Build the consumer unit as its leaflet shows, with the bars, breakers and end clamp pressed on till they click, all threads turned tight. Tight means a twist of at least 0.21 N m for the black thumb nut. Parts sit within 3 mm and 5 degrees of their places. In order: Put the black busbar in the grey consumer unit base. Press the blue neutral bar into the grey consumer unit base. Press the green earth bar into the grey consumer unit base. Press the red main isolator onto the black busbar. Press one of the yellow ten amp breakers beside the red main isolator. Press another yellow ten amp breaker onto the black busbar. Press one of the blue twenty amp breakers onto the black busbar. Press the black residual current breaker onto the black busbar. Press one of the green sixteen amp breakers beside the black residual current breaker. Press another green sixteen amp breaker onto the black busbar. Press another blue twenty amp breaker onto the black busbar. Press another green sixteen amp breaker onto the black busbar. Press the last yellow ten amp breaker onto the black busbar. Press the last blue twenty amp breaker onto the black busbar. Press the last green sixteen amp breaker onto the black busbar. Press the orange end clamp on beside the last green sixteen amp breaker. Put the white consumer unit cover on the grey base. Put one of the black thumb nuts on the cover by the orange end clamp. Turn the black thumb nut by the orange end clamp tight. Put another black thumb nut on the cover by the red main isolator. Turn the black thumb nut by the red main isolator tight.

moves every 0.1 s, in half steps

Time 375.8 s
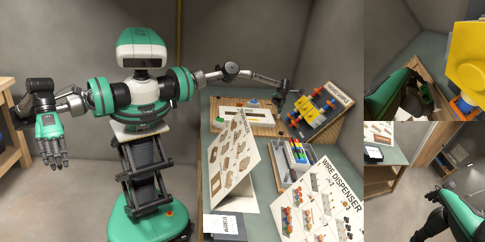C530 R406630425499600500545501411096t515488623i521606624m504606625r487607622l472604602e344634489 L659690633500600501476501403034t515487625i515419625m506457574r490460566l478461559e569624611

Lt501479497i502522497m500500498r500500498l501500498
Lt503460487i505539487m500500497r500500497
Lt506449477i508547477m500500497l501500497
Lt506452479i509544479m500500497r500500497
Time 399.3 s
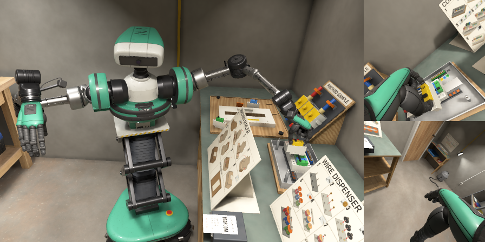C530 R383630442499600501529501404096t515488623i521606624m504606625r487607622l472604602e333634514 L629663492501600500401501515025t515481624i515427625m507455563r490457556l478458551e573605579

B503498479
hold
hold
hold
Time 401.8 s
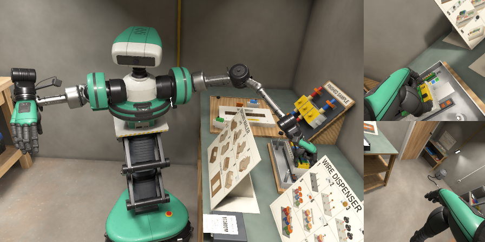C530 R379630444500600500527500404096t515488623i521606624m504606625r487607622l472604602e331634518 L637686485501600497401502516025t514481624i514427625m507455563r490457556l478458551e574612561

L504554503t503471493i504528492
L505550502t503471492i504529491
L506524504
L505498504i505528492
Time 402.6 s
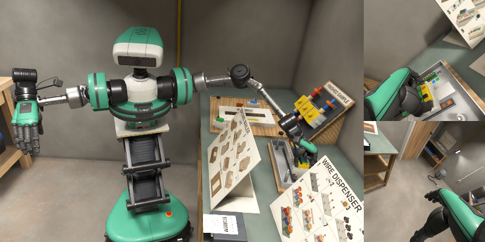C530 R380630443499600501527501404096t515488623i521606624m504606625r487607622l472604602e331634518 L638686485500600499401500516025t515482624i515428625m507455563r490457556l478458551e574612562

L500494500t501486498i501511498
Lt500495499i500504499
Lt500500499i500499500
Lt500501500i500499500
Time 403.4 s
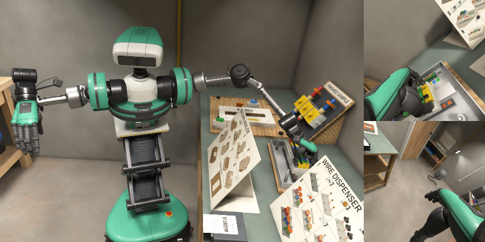C530 R380630443499600501527501404096t515488623i521606624m504606625r487607622l472604602e331634518 L638685485500600498401501516031t515486624i515423625m507455563r490457556l478458551e574612562

Lt500504500i500494500m500502507r500502506l501502505
Lm500501507r500501504l501501504
Lm500500506r500503504l501501506
Lr500502503
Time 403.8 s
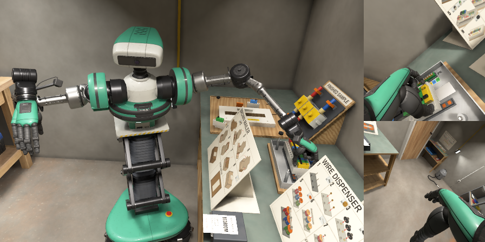C530 R380630443499600501527501404096t515488623i521606624m504606625r487607622l472604602e331634518 L638685485500600498401501516037t515489624i515418625m507457572r490459561l478460556e574612562

L500496500m500500503r500501503l501501504
L500476500r500500502l500500502
L500452504500496500500r500500502l500500501
L496426527500482500500r500499502
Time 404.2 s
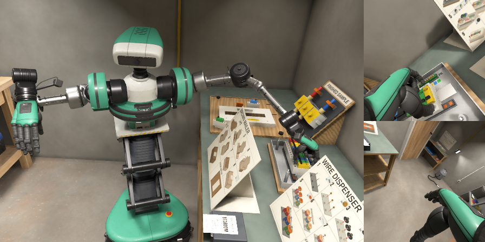C530 R380630443499600501527501404096t515488623i521606624m504606625r487607622l472604602e331634518 L638681485500600498401501515037t515490624i515418625m507457574r490461564l478461559e574610563

L494414555501464502500
L493416582501446502500
L491432601501432502500
L491462615503422501500
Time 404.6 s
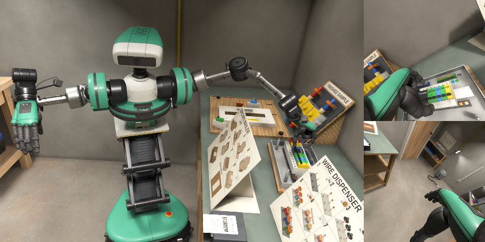C530 R380630443499600501527501404096t515488623i521606624m504606625r487607622l472604602e331634518 L637664500501600498402500481037t515490624i515418625m507457574r490460566l479461559e573606573

L491488619504418503500e499498538
L492502621504418503500e500504536
L492502621502418504500e501510538
L491502624504416503500e503516537
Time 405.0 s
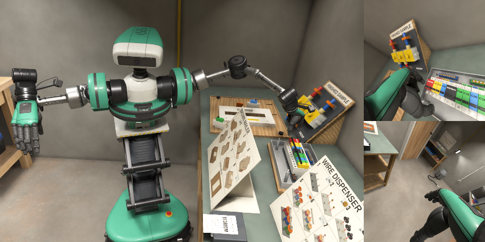C530 R380630443499600501527501404096t515488623i521606624m504606625r487607622l472604602e331634518 L635663523501600498427500431037t515490624i515418625m507457574r490460566l479461559e573607581

L491502624504416503500e496496531
L491502624504418503500e486468521
L491500624504418503500e477448512
L492500625504416503500e474446502
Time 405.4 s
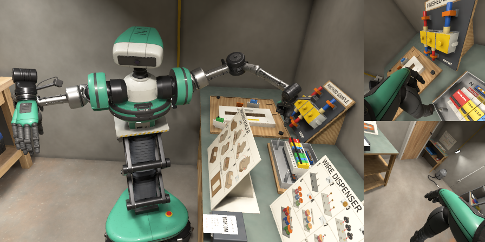C530 R380630443499600501527501404096t515488623i521606624m504606625r487607622l472604602e331634518 L633663548501600500476500403037t515490624i515418625m507457574r490460566l479461559e571603587

L492498625501416502500e478454500
L494500624501416502500e484470499
L494500624501416502500e491482500
L494500624503416501500e497494499
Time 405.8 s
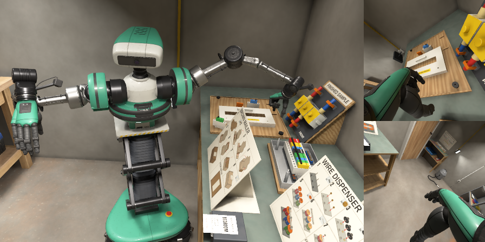C530 R380630443499600501527501404096t515488623i521606624m504606625r487607622l472604602e331634518 L632663573500600500533500406037t515490624i515418625m507457574r490460566l479461559e568596588

L493498623503418501500e504510512
L493498618501420502500e510528524
L492500612499424503500e513538529
L494502590501440502500
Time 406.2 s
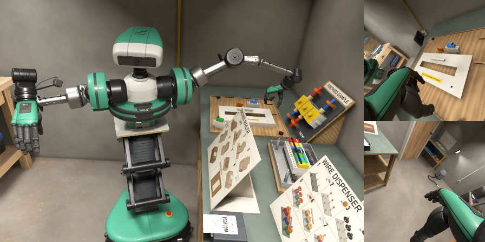C530 R380630443499600501527501404096t515488623i521606624m504606625r487607622l472604602e331634518 L631663597500600499579500439037t515490624i515418625m507457574r490460566l479461559e569600592

L497500564503458501500
L498500532503478501500
L498500510
hold
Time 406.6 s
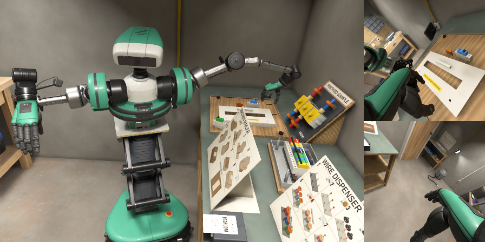C530 R380630443499600501527501404096t515488623i521606624m504606625r487607622l472604602e331634518 L630663606500600500590500456037t515490624i515418625m507457574r490460566l479461559e570604594

hold
B499501501
B494504509
B483510522
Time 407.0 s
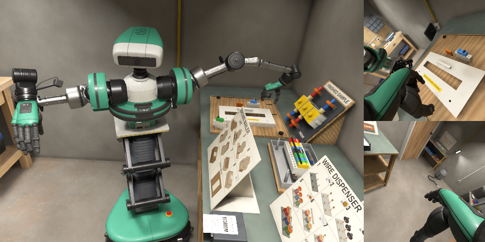C530 R381631443499600501528501404096t515488623i521606624m504606625r487607622l472604602e332634518 L630662607500600501590501456037t515490624i515418625m507457574r490460566l479461559e570604596

B472516537
B464520547
B463521550
B467519544
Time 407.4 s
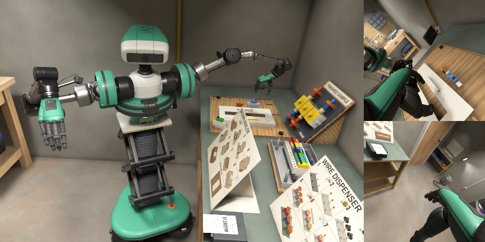C530 R401630452499600500539501408096t515488623i521606624m504606625r487607622l472604602e342634519 L628663644500600501594501467037t515490624i515418625m507457574r490460566l479461559e570604625

B476515533
B488507517
hold
hold
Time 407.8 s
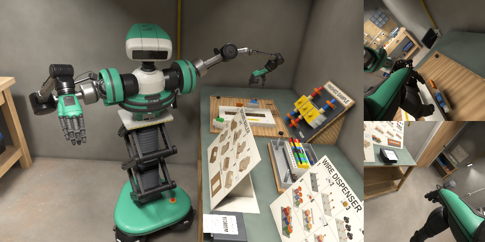C530 R410630457499600500545500411096t515488623i521606624m504606625r487607622l472604602e348634520 L625663663500600500596500473037t515490624i515418625m507457574r490460566l479461559e569604639

hold
hold
hold
hold
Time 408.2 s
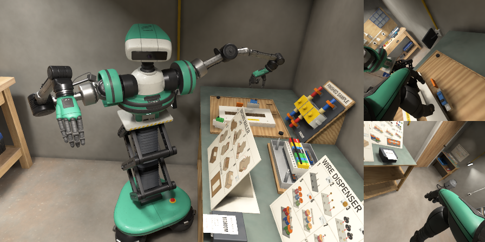C530 R410630456499600500545501411096t515488623i521606624m504606625r487607622l472604602e348634519 L625663662500600501596500473037t515490624i515418625m507457574r490460566l479461559e569604639

hold
hold
hold
hold
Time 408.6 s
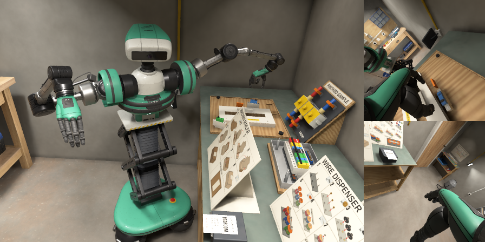C530 R410630455499600500545501410096t515488623i521606624m504606625r487607622l472604602e348634519 L625663661500600501596501473037t515490624i515418625m507457574r490460566l479461559e569604639

L501520502
L500542500
L501566497500498500500
L501576497
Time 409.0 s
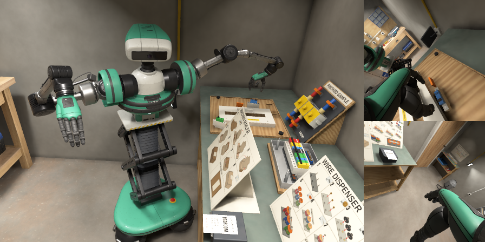C530 R410630456499600500545501411096t515488623i521606624m504606625r487607622l472604602e348634519 L625670662500600500596500473037t515490624i515418625m507457574r490460566l479461559e569607640

L501568497500498500500
L501548497
L500522500
L500506500
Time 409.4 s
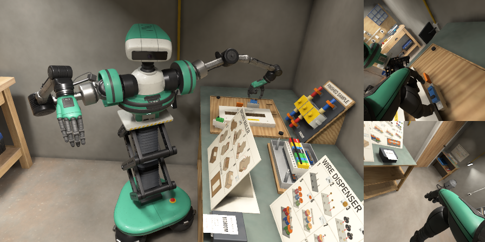C530 R410630456499600500545501411096t515488623i521606624m504606625r487607622l472604602e348634519 L626681661499600501596501474037t515490624i515418625m507457574r490460566l479461559e571612640

hold
hold
L499518503
L500536504
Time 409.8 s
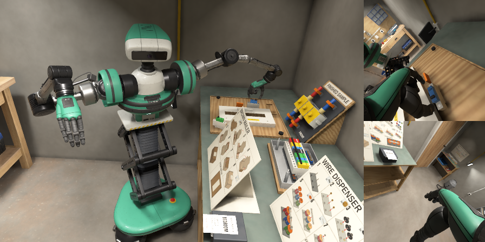C530 R410630455499600500545501411096t515488623i521606624m504606625r487607622l472604602e348634519 L626682661500600501596500474037t515490624i515418625m507457574r490460566l479461559e571612640

L499546503
L501540502
L500524500
L500508500
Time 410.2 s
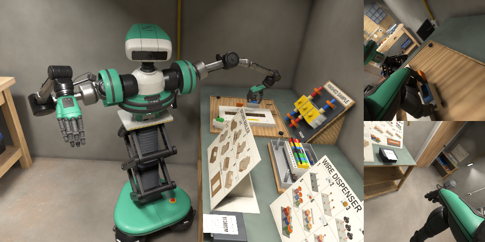C530 R410630456499600500545501411096t515488623i521606624m504606625r487607622l472604602e348634519 L626690662500600500596501474037t515490624i515418625m507457574r490460566l479461559e572616641

hold
hold
L500500500t500497500i500503500
Lt500491500i500508500
Lt501495500i501505500
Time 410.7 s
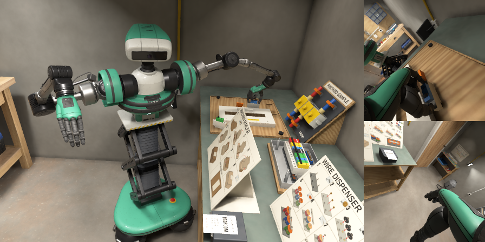C530 R410630456499600500545501411096t515488623i521606624m504606625r487607622l472604602e348634519 L626690662500600501596501474033t515487624i515420625m507457574r490460566l479461559e572616641

Lt502478496i503522496m500500498r500500498l500500498
Lt504460488i505538487m500500497r500500497
Lt506450477i507547476m500500497l501500497
Lm500500497r500500497
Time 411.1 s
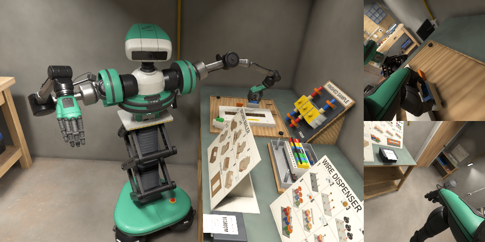C530 R410630455499600500545501411096t515488623i521606624m504606625r487607622l472604602e348634519 L626690662500600501596501474023t515480624i516427625m507457572r490460563l479461557e572616640

Lt505451477i507548476m500500497r500500497l501499498
Lt504457482i507546480m500500497l501499498
Lt503464487i506543484m500500497r500500497l500500498
L500496500t503470490i505539488m500500497l500500498
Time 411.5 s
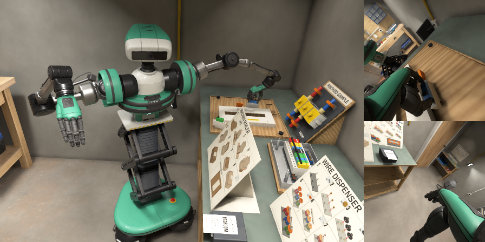C530 R410630456499600500545501411096t515488623i521606624m504606625r487607622l472604602e348634519 L626690662500600501596501474021t515476623i515423624m507457569r490460561l479460555e572616640

L500478500t503475493i504533491m500500497r500500497l500500498
L500452500t502479495i503527494m500500497l500499498
L500418500t502483496i503519496m500500497r499499498l500499498
L501396493499504498500t501486497i502514497m500499498e487446491
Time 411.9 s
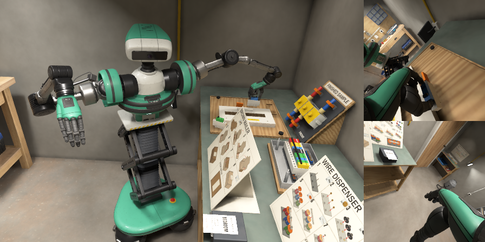C530 R410630456499600500545501411096t515488623i521606624m504606625r487607622l472604602e348634519 L626681662500600500596500474024t515481624i515427625m507457564r490460557l479459552e571612641

L506396463500524500500t501490498i502510498l500499499
L511414429500548500500t501488498i501511498m500498499r500498499
L518444399500566500500t501482496i502518496m500499500
L521470386500574500500t502473493i503526493
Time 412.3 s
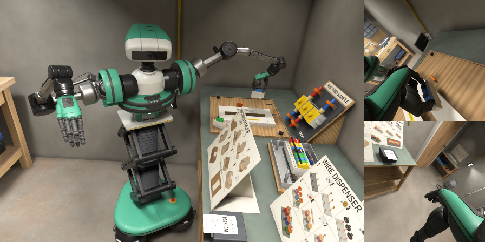C530 R410630456499600500545501410096t515488623i521606624m504606625r487607622l472604602e348634519 L628664649500600500585500447025t515481624i515426625m507455563r490458556l478458551e568599636

L522488381500578500500t503469491i504530490
L522496381499580498500i504530490e495468460
L522498381499580498500i503529491e495472460
L522498381499580498500t503470492i502528491e498478461
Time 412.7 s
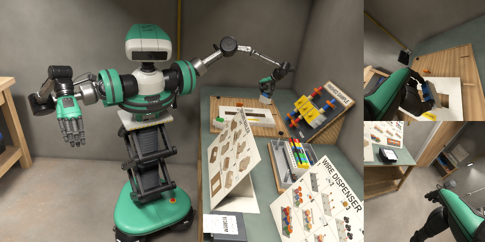C530 R410630456499600500545501410096t515488623i521606624m504606625r487607622l472604602e348634519 L632663625500600501544501410024t515480624i517427625m507455563r490458556l478458551e566593628

L524496380499580498500t503472493i502527492e500484464
L522498381497578499500t503475493i502524493m500500499e501488466
L522498381497578499500t502478495i501521495e500490469
L523496383499580498500t502481496i501519496e500492469
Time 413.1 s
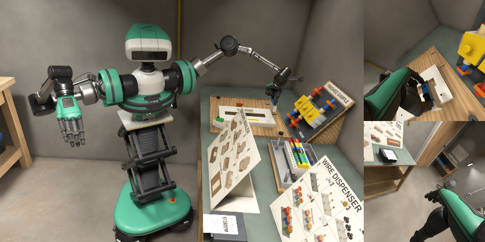C530 R410630455499600500545501410096t515488623i521606624m504606625r487607622l472604602e348634519 L637663600499600501489501401025t515480624i515427625m507455563r490458556l478458551e566590620

L525496382499580498500t502482496i502518496e501496470
L525496382497580499500t501484497i502517497e503500471
L525498382496578497500t501485497i502515497e504502473
L525498382496578497500t501484497i502517496e505506475
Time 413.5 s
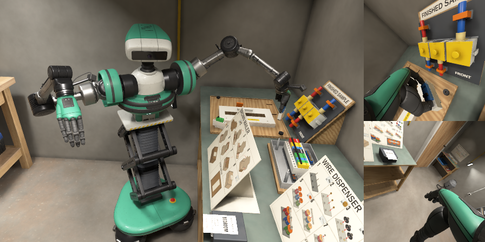C530 R410630455499600500545501411096t515488623i521606624m504606625r487607622l472604602e348634519 L641663575499600501438500422025t515481624i515426625m507455562r490458556l478458551e567590613

L526496384496580497500e508510476
L526494384499580498500t501483497
L525496386499578498500t501480496i502519496
L524496393496572497500t501478495i502520495
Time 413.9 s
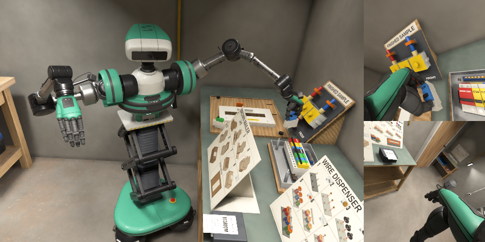C530 R410630455499600500545501410096t515488623i521606624m504606625r487607622l472604602e348634519 L646663551499600502405500467025t515481624i515427625m507455562r490458556l478458551e569593607

L522496415496558497500
L517496442496540497500t501479495
L511496472497520499500i503519496
Lt502481496
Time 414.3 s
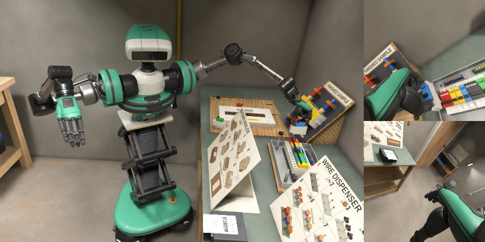C530 R410630455499600500545501410096t515488623i521606624m504606625r487607622l472604602e348634519 L649663537500600501400500498025t515481624i515427625m507455562r490458556l478458551e571597603

hold
L502498504497500499500
hold
Lt501482496i501518496
